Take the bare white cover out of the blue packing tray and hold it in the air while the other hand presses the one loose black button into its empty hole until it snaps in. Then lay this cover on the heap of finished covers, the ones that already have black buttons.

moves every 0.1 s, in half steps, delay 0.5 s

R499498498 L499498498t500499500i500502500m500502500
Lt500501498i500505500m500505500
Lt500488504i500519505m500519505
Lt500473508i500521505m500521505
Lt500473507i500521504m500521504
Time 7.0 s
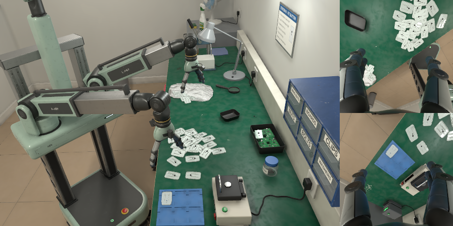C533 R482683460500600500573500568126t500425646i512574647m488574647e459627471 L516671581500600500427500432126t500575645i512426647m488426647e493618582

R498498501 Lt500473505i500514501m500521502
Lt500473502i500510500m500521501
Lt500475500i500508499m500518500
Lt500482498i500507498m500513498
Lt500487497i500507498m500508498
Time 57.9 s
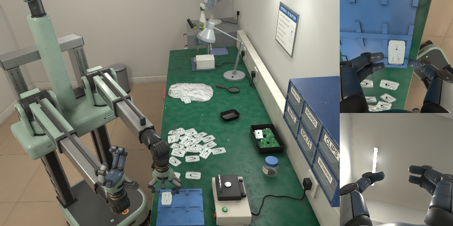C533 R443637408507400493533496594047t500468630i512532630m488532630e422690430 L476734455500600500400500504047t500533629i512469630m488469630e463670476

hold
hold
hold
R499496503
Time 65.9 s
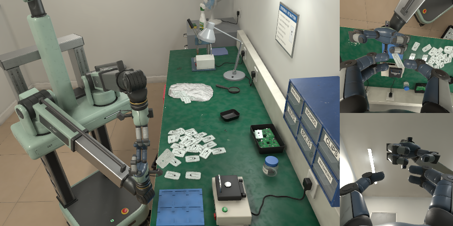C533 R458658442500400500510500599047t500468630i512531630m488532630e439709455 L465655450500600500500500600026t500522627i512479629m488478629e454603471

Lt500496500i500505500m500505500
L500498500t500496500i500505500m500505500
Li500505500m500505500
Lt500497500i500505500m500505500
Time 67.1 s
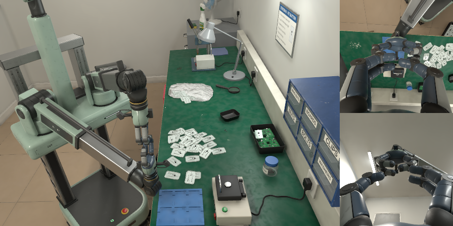C533 R464658450500400500504500600047t500468630i512531630m488532630e444709462 L465656450500600500504500600004t500512630i512492631m488491631e454604470

R473500462500508500500 L551488543500498500500
R459500442500514500500 L571500557500496500500
R443502419500518500500 L576522562500488500500
R430502405500522500500 L571542559500478500500
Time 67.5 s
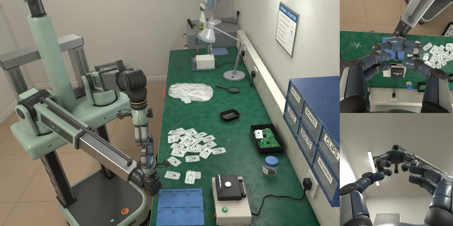C533 R464658450500400500504500600047t500468630i512531630m488532630e444709462 L465655450500600500504500600029t500524630i512479631m488479631e454603470

R423496396500524500500 L560564550500466500500
R423486396500524500500 L549578541500458500500
R428466399500522500500 L542586535502452499500
R438448404500520500500 L539592532502450499500
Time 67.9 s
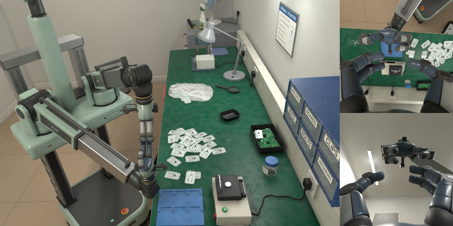C533 R461658445500400500508500600047t500468630i512531630m488532630e441709458 L471653455500600500503500600046t500532629i512469631m488469631e459601475

R446434410500518500500 L537592530502448499500
R455428418499516498500 L537594530499448498500
R466434433500512500500 L535594531499448498500
R474448451500510500500 L535592531499448498500
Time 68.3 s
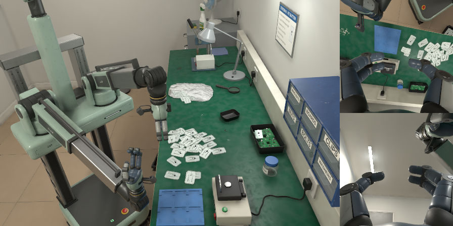C533 R450658430500400500519500598047t500468630i512531630m488532630e432709445 L481661463499600500489500599046t500532630i512469631m488469631e467609482

R485468471 L537592530500448500500
R491482486 L537592530500450500500
L537592530500450500500
L535592531500450500500
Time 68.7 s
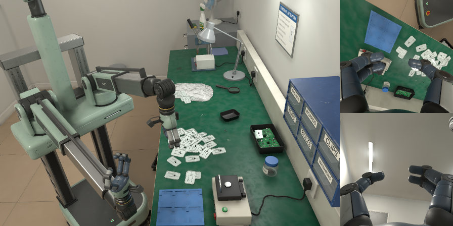C533 R442649416500400500529501596047t500468630i512531630m488532630e425702433 L487676468500600500462500593046t500532630i512469631m488469631e472621486

L534592529499448498500
L537594530499448498500
L537594530499448498500
L537592530500450500500
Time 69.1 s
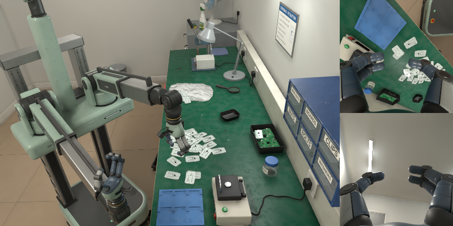C533 R438643410500400501533501594047t500468630i512531630m488532630e422697427 L493690472500600500439500579046t500532630i512469631m488469631e476633491

L532592528500454500500
L528592523500460500500
L520592517500472500500
L512586511500482500500
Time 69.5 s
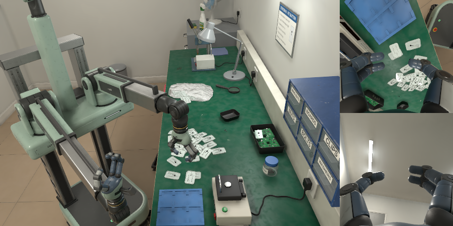C533 R438643409500400500534501594047t500468630i512531630m488532630e422696427 L498705477500600500420500560046t500532630i512469631m488469631e481645495

L506572505
L501554504
L501532502
hold
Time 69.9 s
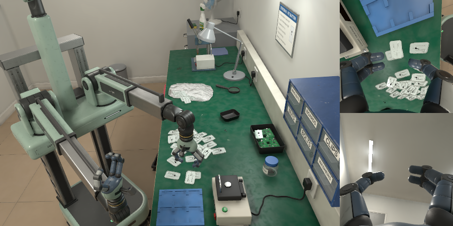C533 R438643409500400500534500594047t500468630i512531630m488532630e422696427 L503719481500600500407500537046t500532630i512469631m488469631e485658498

hold
hold
hold
L497508503508498498500
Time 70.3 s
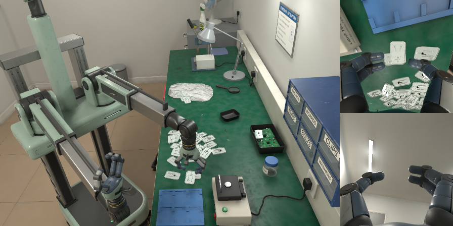C533 R438643409500400500533500594047t500468630i512531630m488532630e422696427 L505731482499600500405499530046t500532630i512469631m488469631e487668499

L498518507515496495500
L497532511523492493500
L498542513529492491500
L498544513523494493500
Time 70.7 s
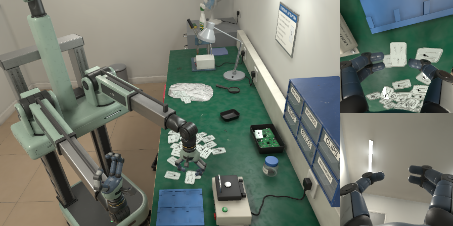C533 R438643409500400500533500594047t500468630i512531630m488532630e422696427 L505734482500600500405500530046t500532630i512469631m488469631e487670499

L499540511515496495500
L499530509
L499518504
hold
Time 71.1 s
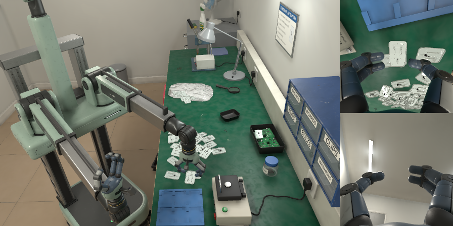C533 R438643409500400500534500594047t500468630i512531630m488532630e422696427 L505737483502600508404500528046t500532630i512469631m488469631e486672497

hold
hold
hold
hold
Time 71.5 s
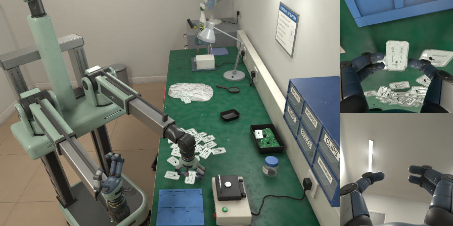C533 R438643409500400500533500594047t500468630i512531630m488532630e422696427 L505743485504599516403500525046t500532630i512469631m488469631e485678493

L501500502
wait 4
Lt500496500i500505500m500505500
hold
Lt500493500i500505500m500505500
Li500505500m500505500
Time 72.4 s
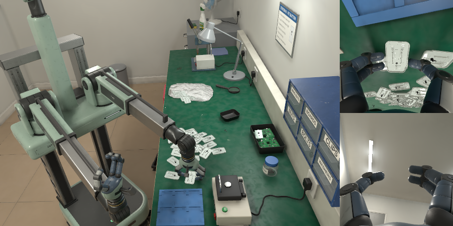C533 R438643409500400500534500594047t500468630i512531630m488532630e422696427 L505744485504599516403500525046t500532630i512469631m488469631e485679493

Lt500499499i500502499m500502499
Lt500498498i500503498m500503498
hold
Lt500496499i500503499m500503499
hold
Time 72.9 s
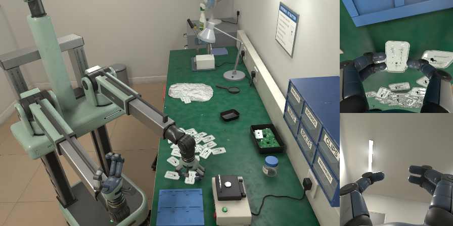C533 R438643409500400500533500594047t500468630i512531630m488532630e422696427 L505744485504599516403500525039t500529630i512473631m488473631e485679493

hold
L500496500
L500490500
L500476500
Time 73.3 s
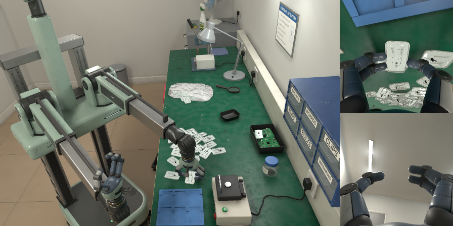C533 R438643409500400500533500594047t500468630i512531630m488532630e422696427 L505744485504599516403500525038t500529629i512474630m488474630e485679493

L500462500t500495498i500504499m500504499
L499458498
L497460499t500494498i500505499m500505499
L498474501t500493497i500506498
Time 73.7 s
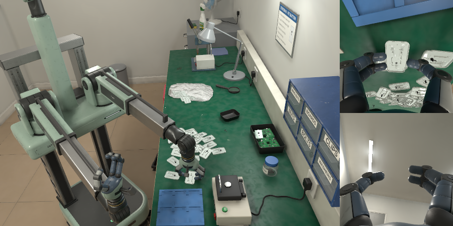C533 R438643409500400500534500594047t500468630i512531630m488532630e422696427 L505744485504599516403500525038t500529630i512473631m488473631e485679493

L498484501t500492497m500506498
hold
hold
hold
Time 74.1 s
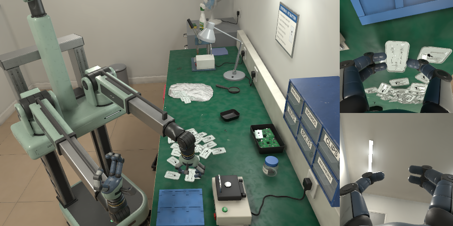C533 R438643409500400500534500594047t500468630i512531630m488532630e422696427 L505739485504599516403500525038t500529630i512474631m488474631e485676493

L500498500
hold
hold
L497486499500504500500
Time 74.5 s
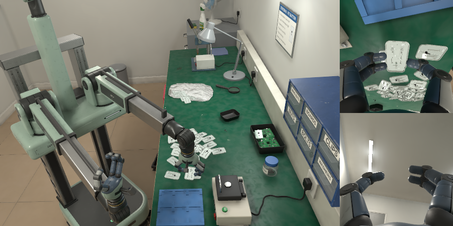C533 R438643409500400500534500594047t500468630i512531630m488532630e422696427 L505737485504599516403500525038t500529630i512474631m488474631e485673493

L494468494500510500500
L486440488499518503500
R501500502 L478414484497526505500
R503506510500498500500 L474392479495534506500
R510518518500496500500 L472376477496538508500
R518536536500492500500 L469368474496542508500
R528554554500490500500 L469366474496544508500
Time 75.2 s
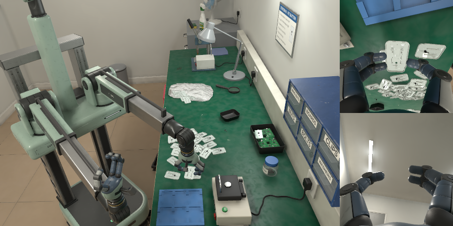C533 R438643409500400500534500594047t500468630i512531630m488532630e422696427 L504734485504599516404500528038t500529630i512474631m488474631e484672493

R535566573500486500500 L466366473495544506500
R543570583500484500500 L469366474497544505500
R552558593499482498500 L467366475497544505500
R560544597499480498500 L469366474497544505500
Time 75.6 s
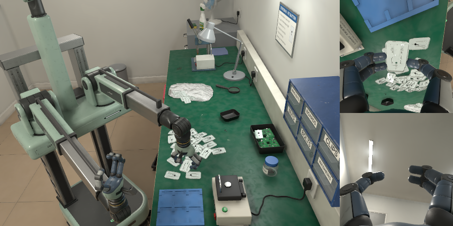C533 R439645411501400500532500595047t500468630i512531630m488532630e422697428 L501718481504599514410498544038t500529630i512474631m488474631e481660492

R568524602499478498500 L469366474495544506500
R573512605500476500500 L469366474495544506500
R572502603500476500500 L467366475495546506500
R566500597500478500500 L466366473495546506500
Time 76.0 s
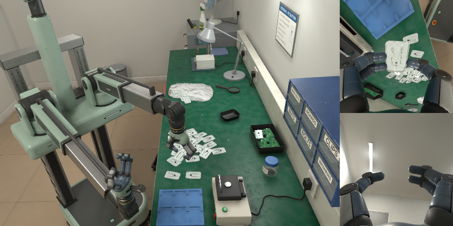C533 R445654421501400500526500597047t500468630i512531630m488532630e426705436 L496698477504599511423496564038t500529630i512474631m488474631e477642490

R554498579498484501500 L466370471495546506500
R539498559498488501500 L463378468495546506500
R522498535 L452400461497546505500
R510498518 L441426452497546503500
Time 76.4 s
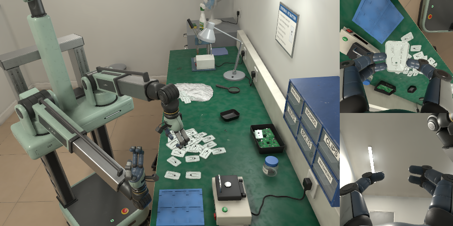C533 R455659437500400500514500599047t500468630i512531630m488532630e435710449 L491678473504600507440496580038t500528630i512474631m488474631e474625488

L429456441497544503500
L418478432495544504500
L415492428495542504500
L417498430495540504500
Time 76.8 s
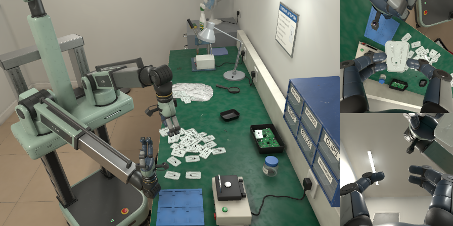C533 R463659449500400500505500600047t500468630i512531630m488532630e443710460 L486658468502600504462497592038t500528630i512474631m488474631e471608485

L432500444497532503500
L451500459499524503500
L471498475498514501500
L484498488498508501500
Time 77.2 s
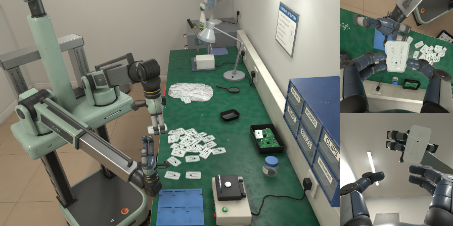C533 R464659450500400500504500600047t500468630i512531630m488532630e444710462 L475651459501600502485498599038t500528630i512474631m488474631e463600479

hold
L497498499
hold
hold
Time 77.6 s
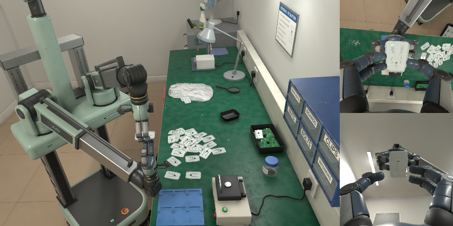C533 R464659450500400500504500600047t500468630i512531630m488532630e444710462 L465651451500600500502500600038t500528630i512474631m488474631e454600471

L500504500
L501510502
L501522502
L501530502
L498532501
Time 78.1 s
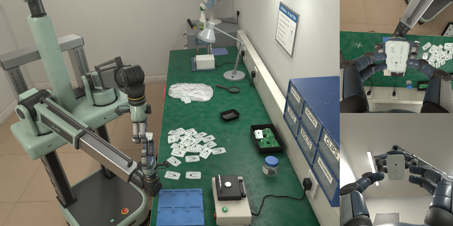C533 R464659450500400500504500600047t500468630i512531630m488532630e444710462 L464651450500600500504500600038t500528630i512474631m488474631e453600470

L498530501
L498522501
hold
L500506500
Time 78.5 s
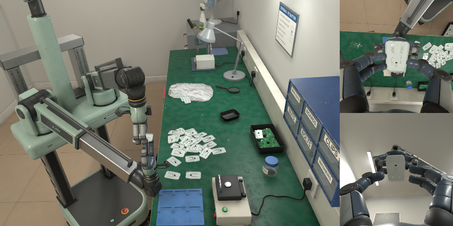C533 R464659450500400500504500600047t500468630i512531630m488532630e444710462 L464653450500600500504500600038t500528630i512474631m488474631e453601470

hold
hold
hold
R500496500
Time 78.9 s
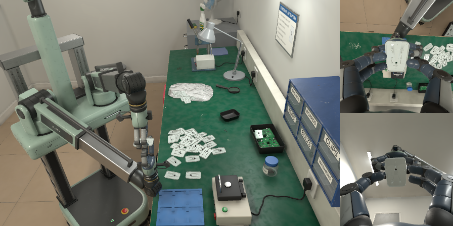C533 R464659450500400500504500600047t500468630i512531630m488532630e444710462 L464658450500600500504500600038t500528630i512474631m488474631e453605471

hold
hold
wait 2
Rt500504500i500495500m500495500
hold
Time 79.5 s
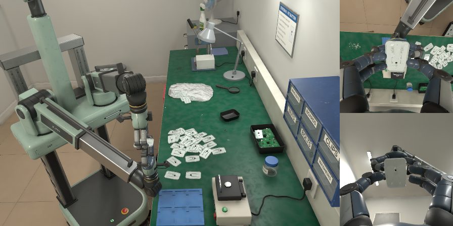C533 R464659450500400500504500600047t500468630i512531630m488532630e444710462 L464659450500600500504500600038t500528630i512474631m488474631e453606471

Rt500504500m500495500
Rt500501499i500495500m500495500
Rt500502499i500499500m500499500
Rt500504498i500498499m500498499
Rt500505499i500498499m500498499
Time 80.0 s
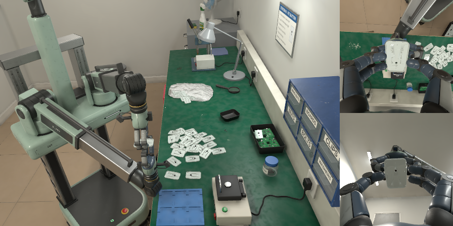C533 R464659450500400500504500600043t500469630i512530630m488530631e444710462 L464659450500600500504500600038t500529630i512474631m488474631e453606471

hold
hold
Rt500502499i500499500m500499500
Rt500499500i500500501m500500501
R500498500t500497500i500502500m500502500
Ri500503500m500503500
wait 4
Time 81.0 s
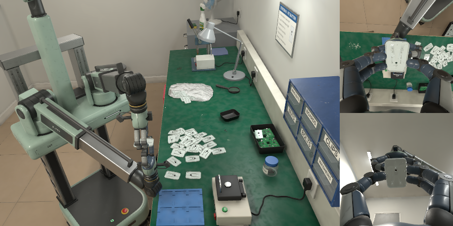C533 R464659450500400500504500600039t500471630i512527630m488527630e444710461 L464658450500600500504500600038t500528630i512474631m488474631e453606471

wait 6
Rt500503500i500495500m500495500
hold
Rt500507500m500495500
Rt500501500i500500501m500499500
Rt500504498i500498499m500498499
hold
Ri500497499m500497499
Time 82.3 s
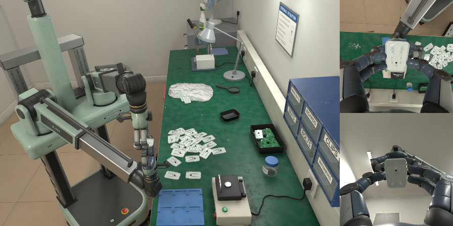C533 R464659450500400500504500600043t500469630i512529630m488529630e444710461 L464659450500600500504500600038t500528630i512474631m488474631e453606471

Rt500504499
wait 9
Lt500496498i500503499m500503499
Lt500499500i500501500m500501500
Lt500502500i500498500m500498500
Lt500505500i500495500m500495500
hold
Lt500503500
Rt500505498i500496499m500496499
Lt500499500
Rt500506497i500495498m500495498
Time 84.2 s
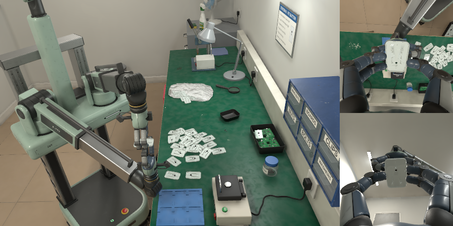C533 R464659450500400500504500600038t500471630i512527630m488527630e444710461 L464659450500600500504500600039t500529630i512473631m488473631e453606471

hold
Rt500507497i500494498m500494498
L498496501
Rt500509497i500493498m500493498 L501488502
L501478502
Rt500510496i500492497m500492497 L505470509500494500500
L514466519500488500500
L516470524500484500500
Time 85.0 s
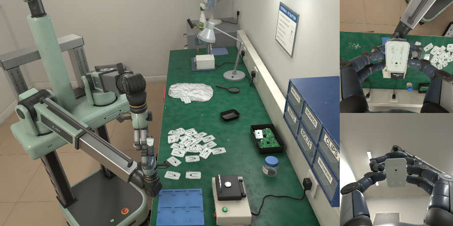C533 R464659450500400500504500600038t500471630i512527630m488527631e444710461 L464659450500600500504500600046t500532630i512469631m488469631e453606471

Rt500511495i500490496m500490496 L515480520
hold
hold
hold
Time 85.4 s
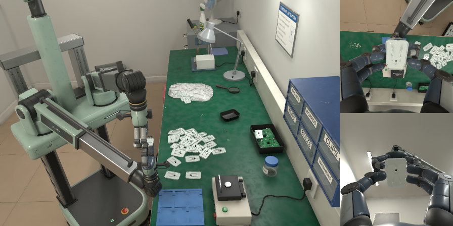C533 R464659450500400500504500600038t500472630i512527631m488527631e444710461 L464656450500600500503500600046t500532630i512469631m488469631e453604471

hold
L515496522500484500500t500490500i500512500m500512500
L533496546500468500500
L551496568500454500500t500488500i500512500m500512500
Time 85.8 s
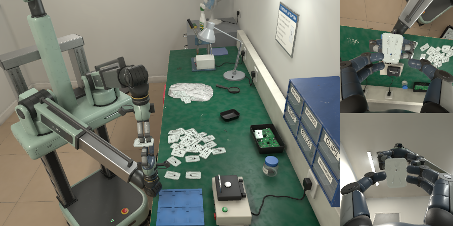C533 R464659450500400500504500600038t500472630i512527631m488527631e444710461 L466653453500600500497500600046t500532630i512469631m488469631e455601473

L558498578500448500500t500499499i500500499m500500499
L559498580500448500500t500501500i500504500m500504500
L561500579500446500500t500501500
L562506583502446499500t500497500i500504500m500504500
L565516586502446499500t500495500
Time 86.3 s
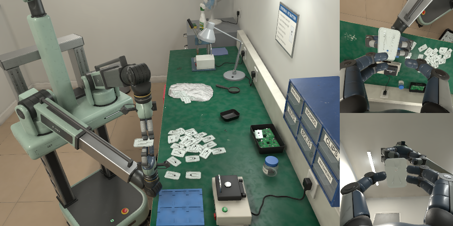C533 R464659450500400500504500600038t500472630i512527631m488527631e444710461 L469653457500600500488500599029t500524630i512478631m488478631e456601476

L569534592502446499500t500497499i500502499m500502499
L572548595500446500500t500498500i500501500m500500499
L576560600500446500500t500499499i500502499m500502499
L576566602500446500500t500499500i500499500m500499500
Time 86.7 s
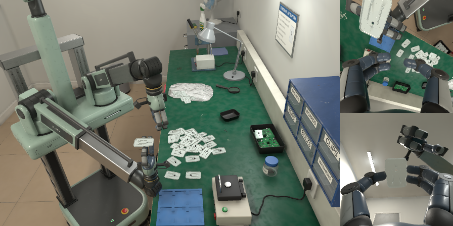C533 R464659450500400500504500600038t500472630i512527631m488527631e444710461 L478653469500600499461501592024t500523630i512482631m488482631e464602486

L577572604500446500500i500499500
L577572604502446499500
L577574604502446499500
L577572604502446499500
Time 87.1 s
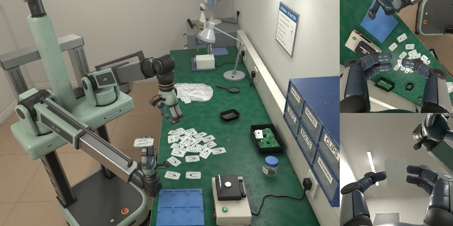C533 R464659450500400500504500600038t500472630i512527631m488527631e444710461 L489658483500600500436500577018t500519629i512484630m488484630e472605498

L579572603499446498500
L579572603499446498500
L579572603499446498500
R498498501 L577572604502446499500
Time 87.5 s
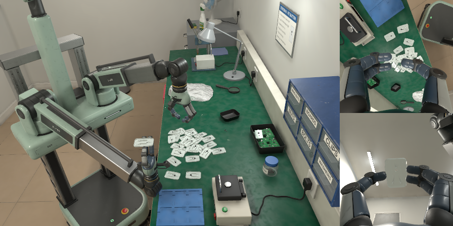C533 R464659450500400500504500600038t500472630i512527631m488527631e444710461 L501669498500600500417500556018t500518629i512483630m488483630e481615512

L577572604502448499500
L577572604502448499500
L577572604500446500500
L576572602499446498500
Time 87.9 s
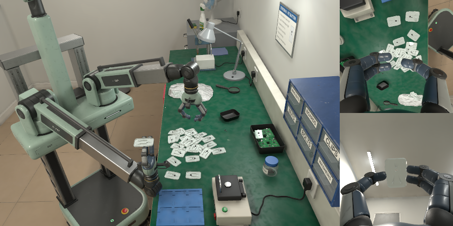C533 R464659450500400500504500600038t500472630i512527631m488527631e444710461 L513681514500600500404500530018t500518629i512483630m488483630e491624525

L576572602499446498500
L576572602501446497500
L577572604502446499500
L577572604502446499500
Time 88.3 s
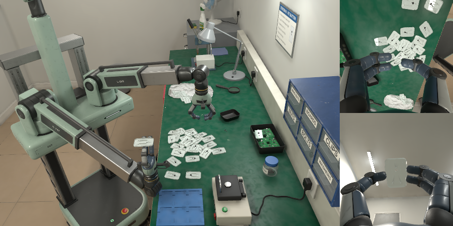C533 R464659450500400500504500600038t500472630i512527631m488527631e444710462 L525692530500600500400500502018t500518629i512483630m488483630e501634538

L577572604500446500500
L577572604499446498500
L576572602499448498500
L572574597501450497500
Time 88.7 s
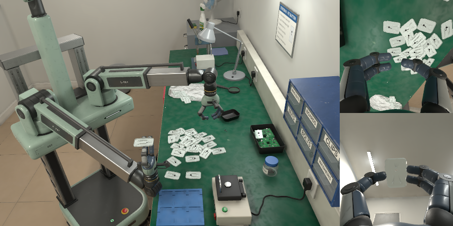C533 R464659450500400500504500600038t500472630i512527631m488527631e444710462 L537703546500600500404500473018t500518629i512483630m488483630e512643551

L561578581502458499500
L547582563502466499500
L527586540
L512586519
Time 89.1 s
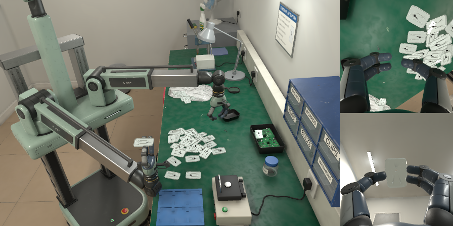C533 R464659450500400500504500600038t500472630i512527631m488527631e444710462 L549715561499600500415499447018t500518629i512483630m488483630e523653564

L504572507
L501556502
L498532501
hold
